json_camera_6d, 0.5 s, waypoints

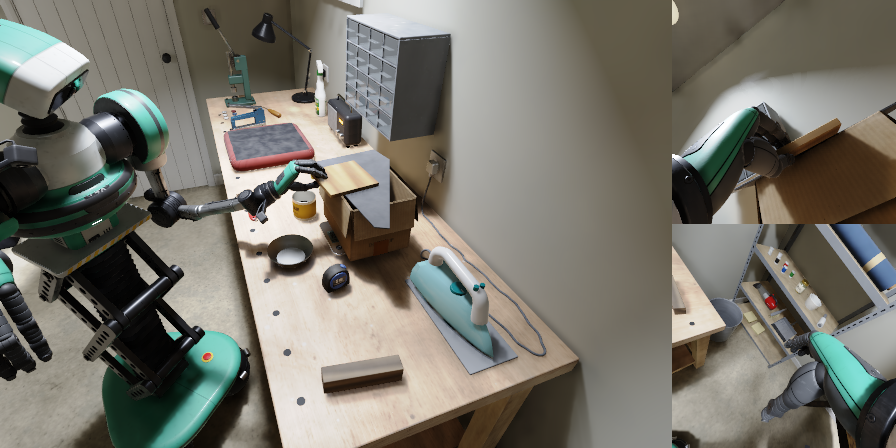R -383 125 451, -1 79 61, 71 43 -56, 96, tips 15 -12 123, 21 106 124, 4 106 125, -13 107 122, -28 104 102. L -38 -132 1049, 96 3 28, -19 80 57, 6, tips 14 -32 124, 21 -53 125, 4 -53 125, -12 -53 121, -28 -51 109. Camera 749, 0 -79 -61
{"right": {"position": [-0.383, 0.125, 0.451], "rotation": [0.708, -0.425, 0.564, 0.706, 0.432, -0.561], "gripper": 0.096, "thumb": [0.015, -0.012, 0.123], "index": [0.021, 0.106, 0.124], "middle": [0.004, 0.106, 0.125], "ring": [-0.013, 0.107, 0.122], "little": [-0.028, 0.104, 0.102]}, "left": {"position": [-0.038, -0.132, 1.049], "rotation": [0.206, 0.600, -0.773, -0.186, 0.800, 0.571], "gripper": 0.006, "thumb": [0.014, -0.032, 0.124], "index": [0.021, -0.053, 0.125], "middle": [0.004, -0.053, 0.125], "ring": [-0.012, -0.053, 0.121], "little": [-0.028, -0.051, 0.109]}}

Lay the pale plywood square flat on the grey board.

{"right": {"position": [-0.383, 0.125, 0.451], "rotation": [0.708, -0.425, 0.563, 0.706, 0.433, -0.561], "gripper": 0.096, "thumb": [0.015, -0.012, 0.123], "index": [0.021, 0.106, 0.124], "middle": [0.004, 0.106, 0.125], "ring": [-0.013, 0.107, 0.122], "little": [-0.028, 0.104, 0.102]}, "left": {"position": [-0.038, -0.130, 1.049], "rotation": [0.206, 0.600, -0.773, -0.193, 0.800, 0.569], "gripper": 0.012, "thumb": [0.014, -0.028, 0.124], "index": [0.021, -0.055, 0.125], "middle": [0.004, -0.057, 0.125], "ring": [-0.012, -0.057, 0.122], "little": [-0.028, -0.054, 0.109]}}
